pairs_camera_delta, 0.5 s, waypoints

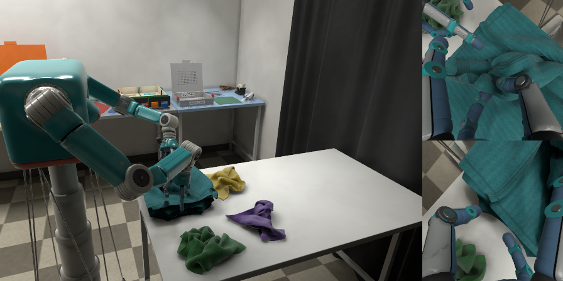R -149 224 1267, -32 85 41, 88 11 46, 45, tips 0 -29 123, 95 0 110, 0 29 123, -96 0 109. L -185 119 1395, 4 97 -23, -93 -4 -36, 0, tips 0 8 121, 75 0 122, 0 -6 119, -75 0 122. Base. Camera 1615, 3 -92 -39

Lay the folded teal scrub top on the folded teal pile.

R: position x=+10 y=+4 z=-177 rotation rx=-2.8 ry=+6.6 rz=-15.5 grip=-1 thumb thumb_x=+0 thumb_y=+0 thumb_z=+0 index index_x=+3 index_y=+0 index_z=-2 middle middle_x=+0 middle_y=+1 middle_z=+0 ring ring_x=+0 ring_y=+0 ring_z=+0 | L: position x=-7 y=+3 z=-14 rotation rx=+4.1 ry=-0.2 rz=-0.6 grip=-1 thumb thumb_x=+0 thumb_y=-17 thumb_z=-12 index index_x=+0 index_y=+0 index_z=+0 middle middle_x=+0 middle_y=+23 middle_z=-19 ring ring_x=-1 ring_y=+0 ring_z=+0 | base forward=+0 left=+0 turn_left=+0.0
